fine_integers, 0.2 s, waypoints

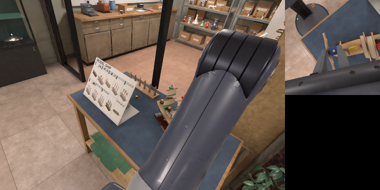R 554 84 1139, -37 18 -91, 37 93 3, 23. Base. Camera 38 -25 1506, 59 52 -62, 70 -71 8
55372,8367,113889,-5085,-26835,-1509,2280,0,0,0

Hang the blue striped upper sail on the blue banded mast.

58355,8725,111809,-5081,-26832,-1518,0,0,1,0
